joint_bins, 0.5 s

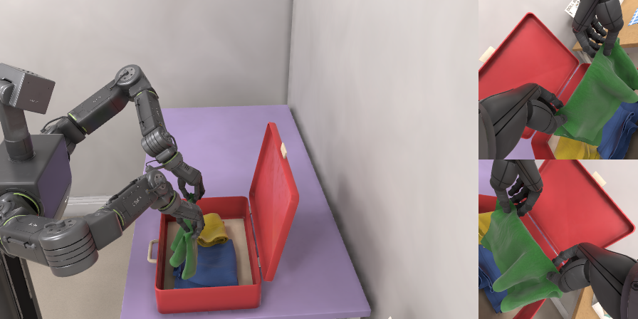R joints 118 45 -110 120 74 -61 61, 501 -109 242, 1 -2 -100, 95 32 0, 1, tips 22 36 103, 26 51 106, 4 48 105, -11 42 102, -23 44 92. L joints 124 31 -115 117 76 -59 74, 497 46 243, 1 4 -100, -96 29 0, 3, tips 16 -35 103, 21 -51 107, 2 -51 106, -11 -43 103, -23 -44 92. Torso joints 653. Base. Camera 585 -1179 1097, 4 86 -51, 100 -4 0

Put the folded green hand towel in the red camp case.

112 124 117 125 111 139 135 0 128 128 128 128 128 128 128 128 128 128 128 128 128 128 128 113 121 116 126 109 136 143 1 128 128 128 128 128 128 128 128 128 128 128 128 128 128 128 128 128 128 128
